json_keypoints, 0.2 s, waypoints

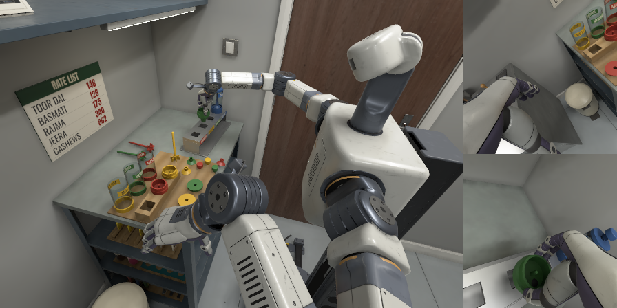R 633 -469 1040, 0 0 -100, 59 -81 0, 52, tips 16 11 124, 24 77 125, 6 79 126, -11 42 56, -22 42 51. L 400 310 1142, 0 0 -100, -100 0 0, 96, tips 15 12 123, 21 -106 124, 4 -106 125, -13 -107 122, -28 -104 102. Base. Camera 265 548 1589, 15 -78 -61, -97 -25 7
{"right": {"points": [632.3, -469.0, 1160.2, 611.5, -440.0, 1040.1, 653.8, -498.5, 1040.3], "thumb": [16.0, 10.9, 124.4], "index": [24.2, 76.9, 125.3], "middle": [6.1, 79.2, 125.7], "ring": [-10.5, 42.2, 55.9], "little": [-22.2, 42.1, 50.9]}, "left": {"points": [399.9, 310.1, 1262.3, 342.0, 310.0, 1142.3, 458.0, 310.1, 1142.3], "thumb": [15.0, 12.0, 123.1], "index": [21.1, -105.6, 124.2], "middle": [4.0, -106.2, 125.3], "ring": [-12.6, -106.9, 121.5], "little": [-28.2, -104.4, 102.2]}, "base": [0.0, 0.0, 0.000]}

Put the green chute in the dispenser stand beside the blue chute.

{"right": {"points": [628.8, -522.6, 1155.2, 613.1, -500.6, 1034.8, 646.5, -547.5, 1035.6], "thumb": [18.5, 41.0, 118.4], "index": [22.8, 61.5, 122.2], "middle": [5.8, 61.6, 120.7], "ring": [-10.8, 42.5, 55.8], "little": [-21.8, 42.1, 50.7]}, "left": {"points": [399.8, 310.2, 1262.1, 341.8, 310.1, 1142.0, 457.8, 310.2, 1142.1]}}
